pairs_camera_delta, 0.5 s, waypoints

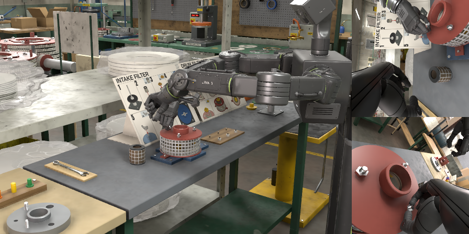R -29 49 1733, -18 92 34, -30 27 -92, 4, tips 15 27 90, 15 51 91, 6 37 62, -8 34 55, -18 33 50. L -86 10 1514, -55 83 5, 32 27 -91, 11, tips 15 -23 90, 15 -56 92, 6 -37 62, -8 -34 56, -18 -33 50. Base. Camera 614, 1 -96 -28

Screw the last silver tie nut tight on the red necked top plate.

R: position x=+2 y=-1 z=+1 rotation rx=-0.6 ry=+50.0 rz=+14.8 grip=-4 thumb thumb_x=+1 thumb_y=+9 thumb_z=-4 index index_x=+2 index_y=-9 index_z=-4 middle middle_x=+0 middle_y=+0 middle_z=-4 ring ring_x=+0 ring_y=+0 ring_z=-4 little little_x=+1 little_y=+1 little_z=-3 | L: position x=+0 y=+0 z=+0 grip=+1 thumb thumb_x=+0 thumb_y=+0 thumb_z=+0 index index_x=-1 index_y=-1 index_z=+0 middle middle_x=+0 middle_y=+0 middle_z=+0 ring ring_x=+0 ring_y=+0 ring_z=-1 little little_x=+0 little_y=+0 little_z=+0 | base forward=+0 left=+0 turn_left=+0.0
